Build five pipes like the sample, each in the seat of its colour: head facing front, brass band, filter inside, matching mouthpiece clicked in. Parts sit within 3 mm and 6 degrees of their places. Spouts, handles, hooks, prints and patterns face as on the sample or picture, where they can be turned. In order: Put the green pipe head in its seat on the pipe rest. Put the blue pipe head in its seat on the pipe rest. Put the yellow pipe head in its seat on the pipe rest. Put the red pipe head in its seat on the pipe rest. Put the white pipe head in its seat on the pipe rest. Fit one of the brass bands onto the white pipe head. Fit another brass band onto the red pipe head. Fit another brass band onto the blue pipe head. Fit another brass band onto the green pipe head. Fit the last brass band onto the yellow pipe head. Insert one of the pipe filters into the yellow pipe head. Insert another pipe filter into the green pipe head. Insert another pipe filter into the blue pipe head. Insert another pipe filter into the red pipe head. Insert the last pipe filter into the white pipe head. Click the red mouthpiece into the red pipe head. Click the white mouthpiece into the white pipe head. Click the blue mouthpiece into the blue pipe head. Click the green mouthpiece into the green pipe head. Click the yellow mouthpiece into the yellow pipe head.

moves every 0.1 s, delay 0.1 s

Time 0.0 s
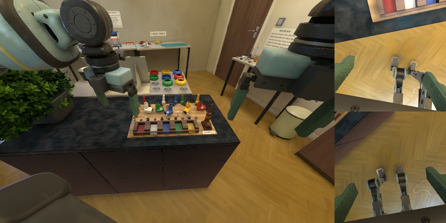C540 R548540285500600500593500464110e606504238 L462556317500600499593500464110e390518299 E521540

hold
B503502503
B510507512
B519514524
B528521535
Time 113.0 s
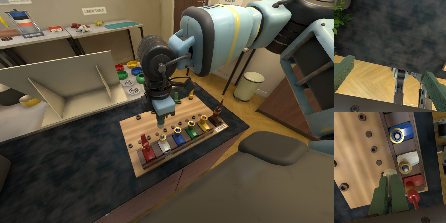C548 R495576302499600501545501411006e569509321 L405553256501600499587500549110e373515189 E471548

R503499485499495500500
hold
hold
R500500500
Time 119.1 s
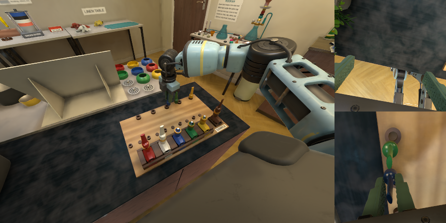C548 R502602361500600501558501419017e569533326 L405552256500600499587500549110e373515189 E471548

hold
hold
R500500500500500500483
hold
hold
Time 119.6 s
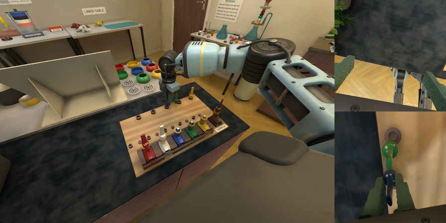C548 R502602361500600501558501419007e569533326 L405552256500600499587500549110e373515189 E471548

hold
R500492500
R500479500
R501472490
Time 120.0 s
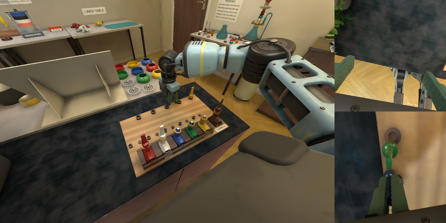C548 R502600361500600501558501419006e569531326 L405552256500600499587500549110e373515189 E471548

R504474473500502500500
R507478461499503500500
R507480456499503500500e522485494
R507480454499503500500
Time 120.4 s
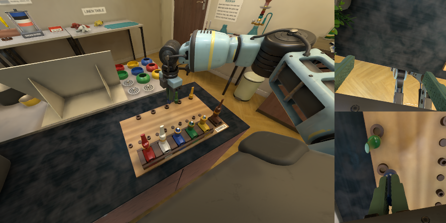C548 R504589349500600501556501417006e577525324 L405552256501600499587500549110e373515189 E471548

R507480454499504500500
R507481454500504500500
R507482454500503500500
R507483453499503500500e510489495
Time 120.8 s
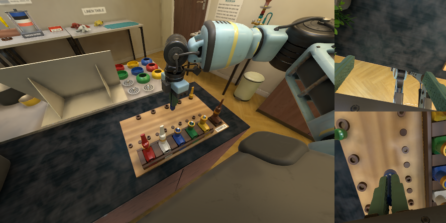C548 R507580329500600502552501414006e584520322 L405552256501600499587500549110e373515189 E471548

R507485452499504500500e507487495
R507489456499503500500e504490496
R505495465499502500500e502494498
R503499477499502500500e500496499
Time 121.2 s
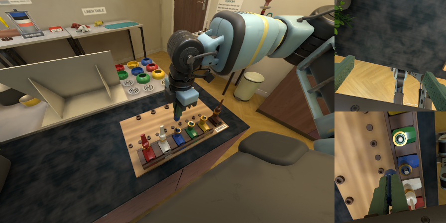C548 R510575310500600501548501412006e586516320 L405553256501600499587500549110e373515189 E471548

hold
hold
R500500500
hold
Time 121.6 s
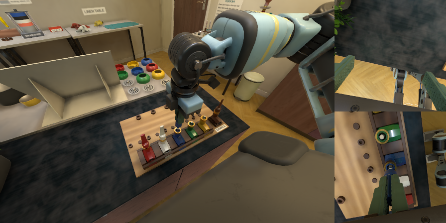C548 R510575306500600500547500412006e586516320 L405553256500600499587500549110e373515189 E471548

R500501500501500499500
R500504500502499497500
R499507500502499496500
R499509500
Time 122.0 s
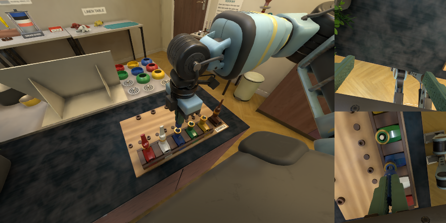C548 R510577306502600502547501412006e584516321 L405553256500600499587500549110e373515189 E471548

R500511500
R501514500
R500515500
R500515500
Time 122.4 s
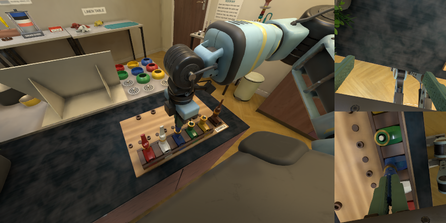C548 R510582306504600503547501412006e583519322 L405553256500600499587500549110e373515189 E471548

R500514500
R500514500
R501516500
hold
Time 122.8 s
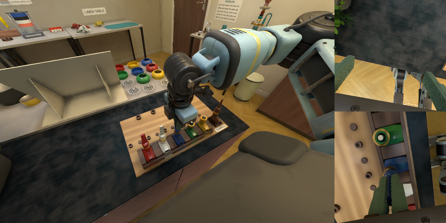C548 R510584306503600504547502412006e582520322 L405553256500600499587500549110e373515190 E471548

hold
hold
hold
R501508500
R501502500e502497499
